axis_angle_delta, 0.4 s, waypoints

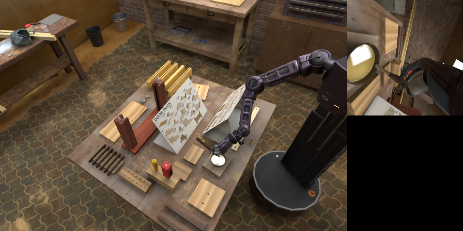R 629 -181 130, 61 -55 -57, 72 69 11, 8, tips 8 31 102, 21 49 104, 1 52 105, -8 34 48, -16 30 49. Base. Camera 1032 341 1232, -22 -60 -77, -90 43 -8

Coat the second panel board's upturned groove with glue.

position: -0.4 0.0 -3.6; rotation: 0.10 -0.93 -0.36 4.0; gripper: 0.0; thumb: 0.7 3.0 -1.6; index: -0.4 -1.6 -0.8; middle: 0.4 -1.5 -0.8; ring: 0.0 -0.1 0.0; little: 0.1 0.1 0.0
base: 0.0 0.0 0.0
